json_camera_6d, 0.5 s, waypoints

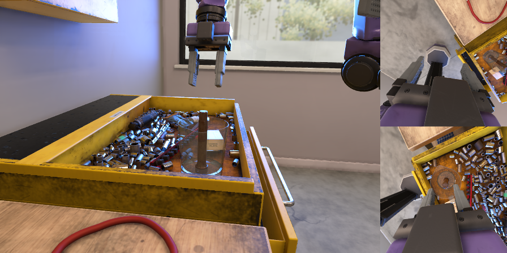R 34 -103 550, -9 100 1, -95 -9 30, 49. L 192 -98 177, -2 96 29, -55 -26 80, 94. Camera 307, 2 -96 -30
{"right": {"position": [0.034, -0.103, 0.550], "rotation": [-0.303, -0.016, -0.953, -0.949, -0.089, 0.304], "gripper": 0.049}, "left": {"position": [0.192, -0.098, 0.177], "rotation": [-0.835, 0.147, -0.530, -0.550, -0.256, 0.795], "gripper": 0.094}}

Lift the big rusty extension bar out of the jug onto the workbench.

{"right": {"position": [0.028, -0.081, 0.546], "rotation": [-0.189, -0.058, -0.980, -0.978, -0.077, 0.193], "gripper": 0.049}, "left": {"position": [0.192, -0.098, 0.177], "rotation": [-0.836, 0.147, -0.529, -0.549, -0.257, 0.795], "gripper": 0.094}}
